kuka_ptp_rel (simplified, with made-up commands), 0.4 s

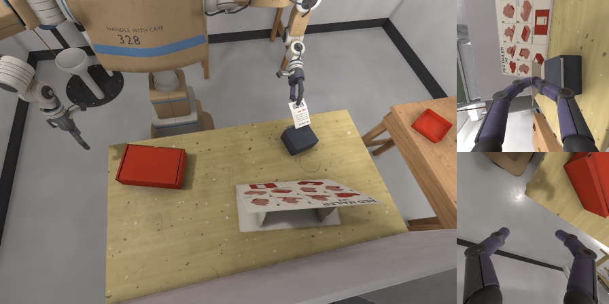R joints 102 59 -113 133 -73 -14 132, 313 -333 131, 17 0 -99, 86 50 15, 80, tips 0 -49 146, 0 48 147. L joints -47 96 -50 96 82 6 93, 309 550 171, 95 -18 -27, -28 -6 -96, 0, tips 0 5 145, 0 -6 146. Torso joints 546. Base. Camera 786 118 889, -39 12 -91, 20 98 5

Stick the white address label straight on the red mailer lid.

R: PTP_REL {A1 -0.23, A2 0.07, A3 0.14, A4 0.04, A5 -0.04, A6 -0.15, A7 -0.02}
R: GRIP(80.2)
L: PTP_REL {A1 2.53, A2 3.01, A3 -5.04, A4 2.35, A5 1.38, A6 -1.30, A7 0.75}
